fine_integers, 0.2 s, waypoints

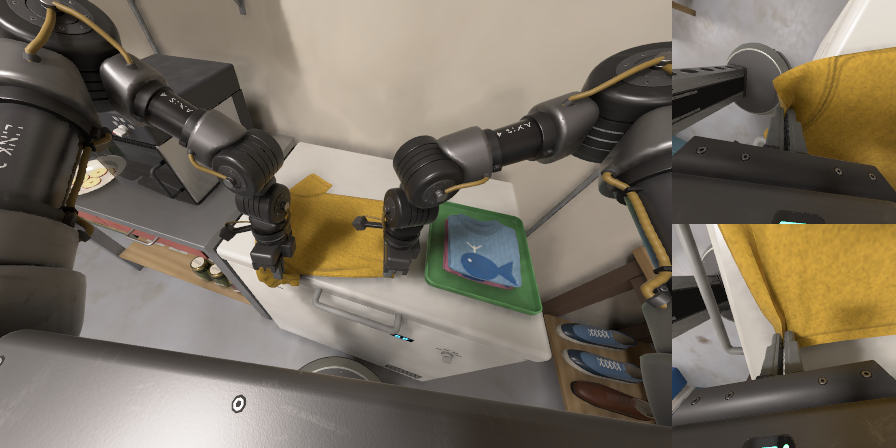R 385 -85 25, -10 0 -100, 100 -3 -10, 5. L 345 175 28, -21 1 -98, 98 -3 -21, 4. Base. Camera 125 9 523, 61 8 -79, 13 -99 0
38542,-8498,2461,-22032,-21404,1027,461,34483,17498,2823,-21433,-20703,2190,367,0,0,0

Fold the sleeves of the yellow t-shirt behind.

38862,-8561,3052,-21774,-21144,1500,613,35450,17388,4774,-21422,-20723,2188,539,29,0,-5
